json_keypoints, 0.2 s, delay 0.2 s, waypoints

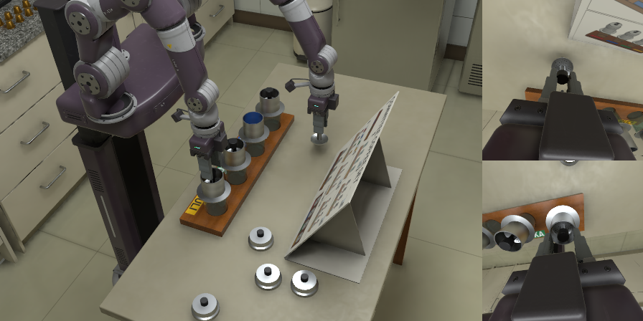R 330 -185 170, 0 0 -100, -1 -100 0, 41. L 502 157 92, 0 0 -100, 0 -100 0, 24. Base. Camera 892 -1071 1137, -35 65 -67, 91 42 -7
{"right": {"points": [330.2, -184.4, 289.6, 330.2, -154.1, 169.5, 329.8, -215.3, 169.6]}, "left": {"points": [502.0, 156.7, 212.0, 502.0, 135.4, 91.9, 502.2, 179.1, 92.1]}, "base": [0.0, 0.0, 0.000]}

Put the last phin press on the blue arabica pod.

{"right": {"points": [393.6, -182.1, 328.2, 393.1, -154.0, 208.2, 392.8, -210.3, 208.2]}, "left": {"points": [455.1, 130.2, 293.7, 454.7, 114.1, 173.8, 454.7, 145.7, 173.7]}, "base": [0.1, -0.6, 0.001]}
